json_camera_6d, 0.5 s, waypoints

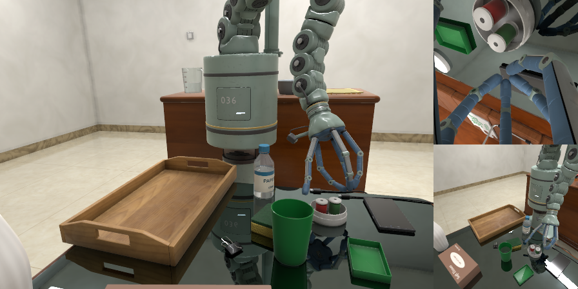R 321 102 684, 21 91 -36, 95 -11 29, 81, tips 0 -119 185, 10 -3 191, 6 9 192, -6 9 192, -10 -3 191. Camera 365, -3 -96 -27
{"arm": {"position": [0.321, 0.102, 0.684], "rotation": [-0.223, 0.398, 0.890, 0.952, -0.108, 0.287], "gripper": 0.081, "thumb": [0.000, -0.119, 0.185], "index": [0.010, -0.003, 0.191], "middle": [0.006, 0.009, 0.192], "ring": [-0.006, 0.009, 0.192], "little": [-0.010, -0.003, 0.191]}}

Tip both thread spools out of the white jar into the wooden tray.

{"arm": {"position": [0.321, 0.117, 0.689], "rotation": [-0.221, 0.397, 0.891, 0.952, -0.109, 0.285], "gripper": 0.081, "thumb": [0.000, -0.119, 0.185], "index": [0.010, -0.004, 0.191], "middle": [0.006, 0.008, 0.191], "ring": [-0.006, 0.008, 0.191], "little": [-0.010, -0.004, 0.191]}}
